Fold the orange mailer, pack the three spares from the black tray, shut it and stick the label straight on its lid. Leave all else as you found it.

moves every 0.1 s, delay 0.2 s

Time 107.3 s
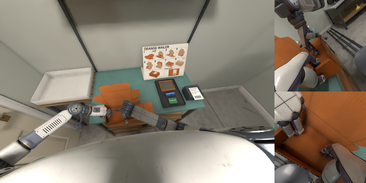C557 R478669300502592460484539590084t515498624i521597625m504597625r487597622l473596607e558630270 L441667303514599506402515483005t517464624i523444625m506444624r490456555l478458551e373598233 E491557

Rm499511502 L498517500495499502500t500483495i499505498m500504498
L498514500495499504500t500487496i499504498m500503498e501501506
L498510501495499504500t500496499i500502500m500501500
L498507501495499504500t500502500i500499500m500499500
L498504501496499505500t500504500i500498500m500498500r500500501
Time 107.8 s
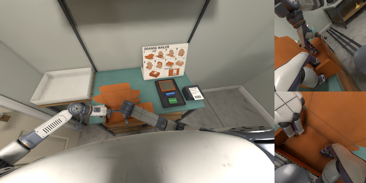C557 R478669300502592460484539590084t515498624i521597625m504596626r487597622l473596607e558630270 L441667302511599506402511483005t517464624i523444625m506444624r490456555l478458551e373597233 E491557

Rm500513500 L498500501496500505500t500501500i500500499m500500499
Rt501500500 L499497501497500505500t500502500i500499500m500499500
L499493501498500504500t500506500i500494500m500495500r500500501l500500501
Rm500514500 L500487501t499507500i500492500m500492500r500501502l501502503
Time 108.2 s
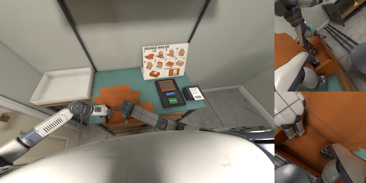C557 R478668300502592460484540590083t515497624i521597625m504595626r487597622l473596607e558629269 L441666301504600502402504482010t517466624i523441625m506441624r490456556l478458551e372596234 E491557

R502511496 L500484501499500501500i500492500r500503504l500501502
Rm500514500 L502482501t499505500i500494500m500494501r500501503l501502505
R502510497496500500500m501514500 L501483502t499506500i500494500m500494501r500502506
R502502496500500500500 L501482502l500500503
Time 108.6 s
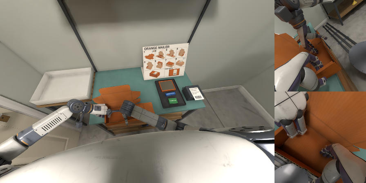C557 R478669300502592460484540590084t515497624i521597626m504595625r487597622l473596607e559630269 L441661301500600501402500482024t516472624i524434625m506434624r490458558l478460553e371594235 E491557

R501492494506499501500m501515500 L503483501t499506500i500495500m500494500r500500503l500500502
R500478495509499502500 L510489502r500500502l500500502
R500465496511500503500m500498499e505498502 L517497503t500506500i500495500m500495500r500500502
R501458496511500503500m500489500 L521501504
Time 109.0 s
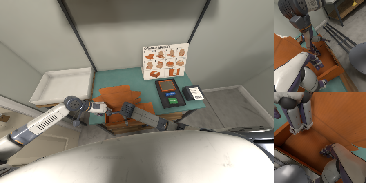C557 R479667298502593464483536592089t515497624i521596626m504606626r487597622l473596607e560630267 L442654301500600500402500482036t515478624i524427625m506428625r490460564l478460557e370592236 E491557

R504460498511500503500t500502500i500498500m500492500r500497500l499500500 L522503504t500506500i500494500m500495500
R520478507508499504500t500504500m500501500r500498500l500501500 L521506504
R538498518504498505500t500514501i500493501m500501500r500498500l500501500 L520511504t500505500i500495500m500495500
R550511525501498507500t499500500i500499500m499496500l500501500e566486497 L519519504500500501500m500496500
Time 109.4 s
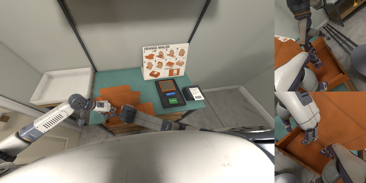C557 R479653297498598479482520596085t516498624i521596626m505600626r487597622l472595607e561629268 L449653303500600500402500482047t515484624i524422625m506422625r490460565l478460559e373596239 E491557

R552513527500498508500m500496500e568480496 L518526503t500503500i500497500m500496500
R551513527501498508500i500503499m500495500e565475494 L512532502500500501500
R548512529501498507500t500498500m500501500e559471494 L507534501
R541511534501498507500t500499500m500496500 L502531500
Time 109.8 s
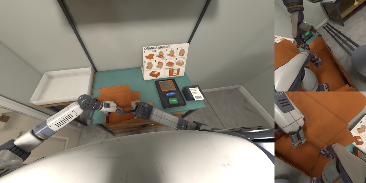C557 R496654306490598483478514597079t515502625i521593626m504599625r487595622l472596607e583624267 L457660304499600500402499482057t515489624i524417625m506417625r490460565l478460559e379602242 E491557

R535511542501498507500 L500527499
R525509549501498507500 L500520500
R515508551501498507500 L500515501
R497508541501499508500 L499511500
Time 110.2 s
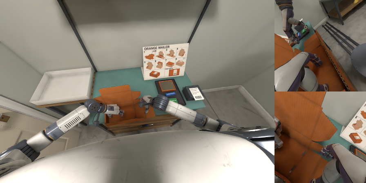C557 R513658320481597484474511596080t515500625i521594625m504596625r487595622l472596607e603613267 L459672304499600500402499482059t515490624i524416625m506416625r490460565l478460559e383607243 E491557

R482511525501499508500 Li500498501m500498501
R475520503501498507500 Lt500500501i500497501
R478526487502498506500 Lm500497501
R487522484501499504500 Li499496501
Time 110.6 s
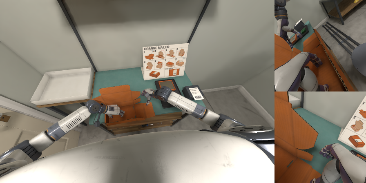C557 R512661336471594484471507595080t515500625i521594625m504595625r487595622l472596607e602612273 L459674305500600501402500482058t515491624i524418625m506418624r490460565l478460559e384608243 E491557

R495509493 Lm500496501
Li499495500
R499501502
Li499494500
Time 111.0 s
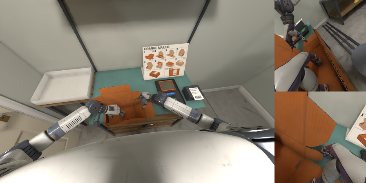C557 R507668332466593485468503595080t515500625i521595625m504595625r487595622l472596607e599616269 L459674305500600500402500482058t515491625i524418625m506417625r490460565l478460559e384608244 E491557

Lm500497501
Li499494501
R500501502
R500502503 Li500493501m500497502
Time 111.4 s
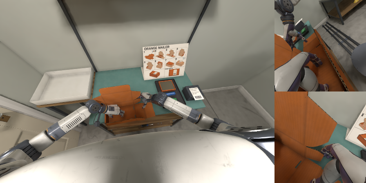C557 R507668332466593485468503595080t515500625i521595625m504595625r487595622l472596607e599616269 L459674305500600500402500482059t515490625i524417625m506416625r490460565l478460559e384608243 E491557

Li500493500
Lt500501500m500497501
Li500492500
Li500495499
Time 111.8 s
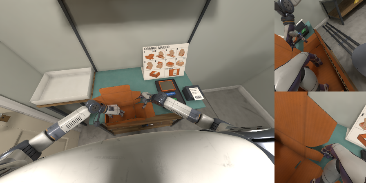C557 R507669332466593485468504595080t515500625i521595625m504595625r487595622l472596607e599616269 L459673305501600501402501482059t515490625i524416626m506416626r490460565l478460559e384608243 E491557

R498501495t500503501i500497501r500498500l500499501 Lt500497500i500498500m500501500
R497503484t501508501i500495501m500498500 Lt500492500i500502500m500504500r500500498l501500498
R498504475500501500500t500503500i500497500m500499500r500496500l500497501 Lt500489500i500506500m499505500r500500497
R500504474500503499500t501514500i500492500m500496500 Lt500488499l501500497
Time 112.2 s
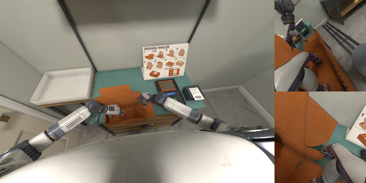C557 R506669330466593485468504595078t515501625i521593626m504594625r488594622l472595607e599616268 L459674305500600501402500482062t515491624i524412625m507416625r490460565l478460559e384608243 E491557

R499504476501504498500t501522498i500488500m500494499r500496500l500498501 Lr500500497
R494503479502503497500t502533495i500482500m500491499e496507481 Lt500489499m500503500r500500497l500500498
R489503480503503496500t501516498i500490500m500496500e491509482 Lt500492500m500502500l500500498
R485502482504503496500t499483501i500504500m500498501r500497500l500498500 Lt500495500m500500501r500500497l500500498
